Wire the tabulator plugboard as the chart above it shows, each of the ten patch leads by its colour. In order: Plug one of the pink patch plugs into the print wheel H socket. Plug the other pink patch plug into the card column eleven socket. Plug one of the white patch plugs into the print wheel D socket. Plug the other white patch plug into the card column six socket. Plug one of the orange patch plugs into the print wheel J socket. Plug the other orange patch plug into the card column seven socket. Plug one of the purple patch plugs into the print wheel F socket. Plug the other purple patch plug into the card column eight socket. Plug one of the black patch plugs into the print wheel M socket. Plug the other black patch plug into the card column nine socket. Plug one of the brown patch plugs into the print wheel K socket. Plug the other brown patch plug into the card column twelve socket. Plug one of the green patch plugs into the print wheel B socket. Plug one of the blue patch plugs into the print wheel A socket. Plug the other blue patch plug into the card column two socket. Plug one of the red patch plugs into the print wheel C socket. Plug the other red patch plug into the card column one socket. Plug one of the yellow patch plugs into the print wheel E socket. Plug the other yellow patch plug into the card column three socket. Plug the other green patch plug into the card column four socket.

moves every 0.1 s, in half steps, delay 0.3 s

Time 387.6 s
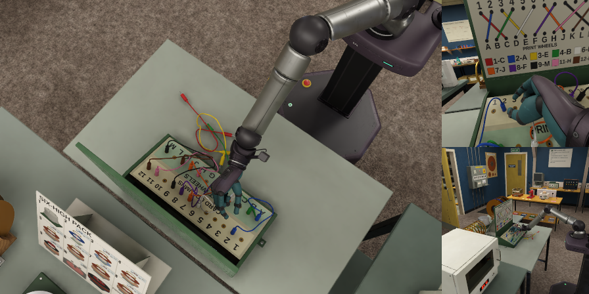C571 R506804309510556417416460463011t515528624i515565625m506544574r490540566l479539559e555719405

R473496626517572537500
R472500619535568539500
R470504615550562537500
R469506607562558531500
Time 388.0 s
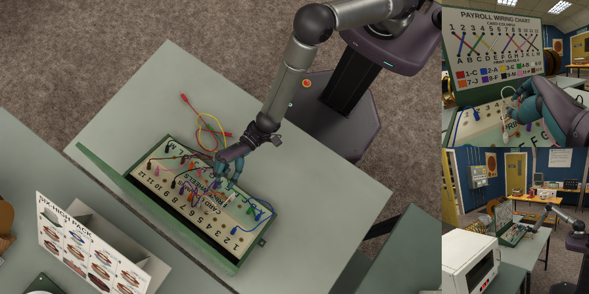C571 R500801330468551420416446499011t515528624i515565625m506544574r490540566l479539559e558713405

R466508602570552522500
R465510598575548512500
R461514598580542505500
R459518597583536495500
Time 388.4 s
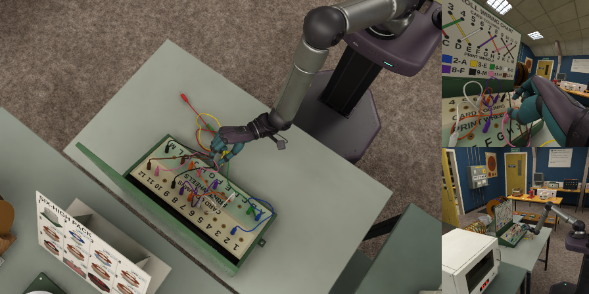C571 R494803350437562454428430505011t515528624i515565625m506544574r490540566l479539559e563709400

R455522597582530487500
R452524599582524479500
R450530600580518472500
R448534604579508468500
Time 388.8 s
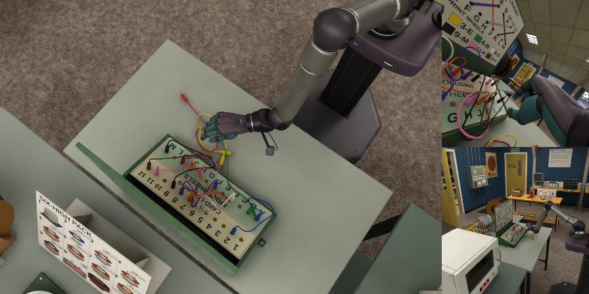C571 R487806367432573500428432489011t515528624i515565625m506544574r490540566l479539559e567706397

R447540606577500464500
R445548610574488462500
R445554610568480459500
R447562608560474462500
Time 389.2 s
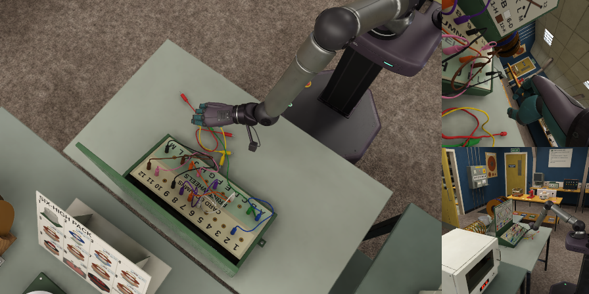C571 R479812386446574539416455468011t515528624i515565625m506544574r490540566l479539559e566706398

R452570602549474466500
R462574586535480477500
R473572567520486485500
R484558542
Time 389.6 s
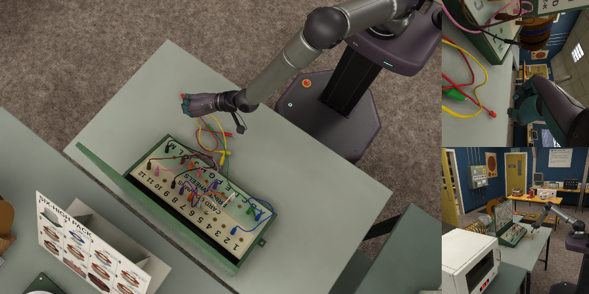C571 R470822404455568558415489448011t515528624i515565625m506544574r490540566l479539559e561712401

R493542523
R499522510
hold
hold
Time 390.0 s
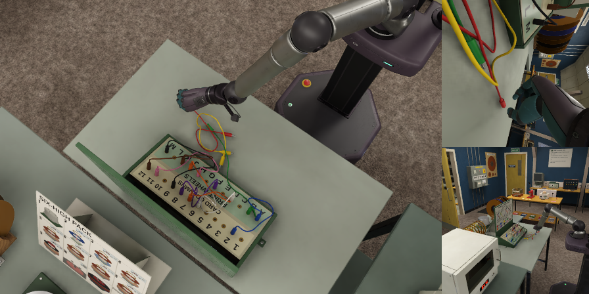C571 R466832413456565562418500442011t515528624i515565625m506544574r490540566l479539559e555720404

hold
R502510500502500502500e494514503
R502522500e492524501
R502526502
R502520502
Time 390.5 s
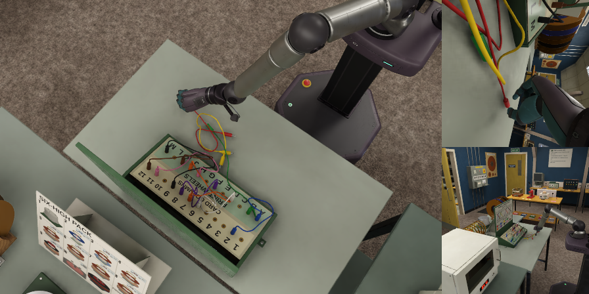C571 R466833413456565562418500442011t515528624i515565625m506544574r490540566l479539559e555721404

R500510500
hold
hold
Rt500505500i500496500
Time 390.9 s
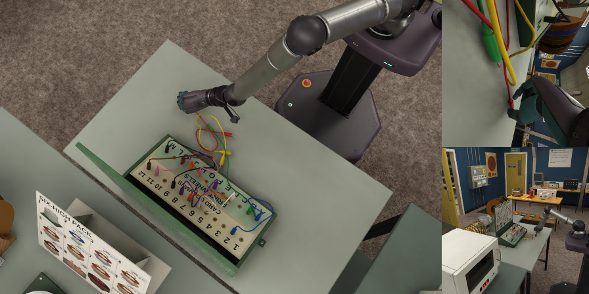C571 R466837413456565562418500442011t515528624i515565625m506544574r490540566l479539559e554725404

hold
Ri500495500
Rt501504500i501495500
Rt501504500i501494500
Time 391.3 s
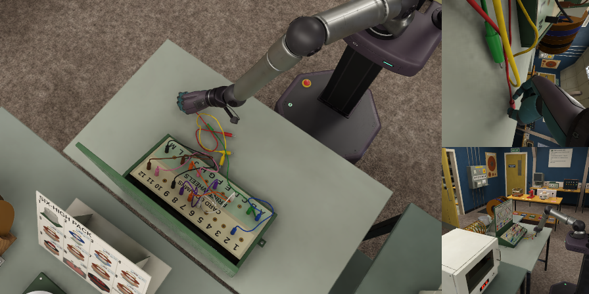C571 R466838413456565562418500442008t514530624i515564625m506544574r490540566l479539559e554725404

Rt500504500i501494500
Rt500501500i500497499
Rt500506498i501492497m500500499r500500499
Rt501512496i502486495m500500497r500500497l501500497
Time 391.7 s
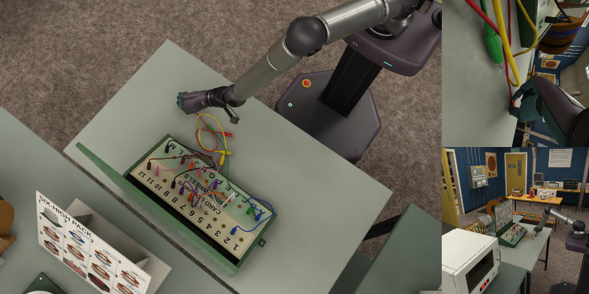C571 R466837413456564562419500442002t515535625i515560626m506544574r490540566l479539559e554725404

Rt502516494i503483494
Rm500500497r500500497
Ri503483494m500500497r500500497l501500497
Rm500500497
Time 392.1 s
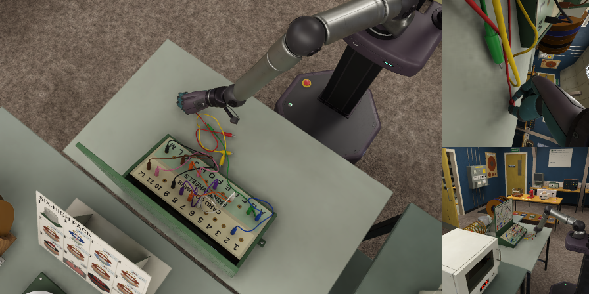C571 R466837413456564562419500442000t515536624i516558626m506544573r490540564l479539558e554725404

Rm500500497r500500497
Rt502515495m500500497r500500497l500500498
hold
Rm500500497r500501498l500501498
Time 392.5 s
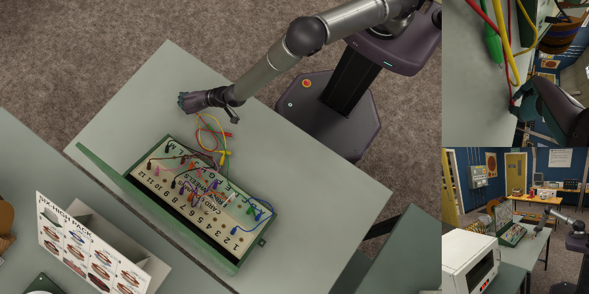C571 R466837413456564562419500442000t515536624i516558626m506544569r490540560l480539554e554725404

R504494503
R504482503m500500497l500501499
R504456499t501513496i502486495m500500497r499501499l500501499
R503426494498500500500t501509498i501491497m500501498
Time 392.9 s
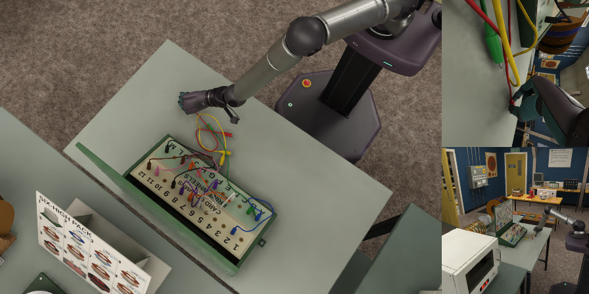C571 R466837413456565562418500442000t515536624i516558626m506544565r491540558l479540552e554725404

R508394485t501507498i501493498r500501499l500501499
R515368476m500500501r500502500l500501500
R523352463496498499500e563384500
R531346452492494501500l500500501
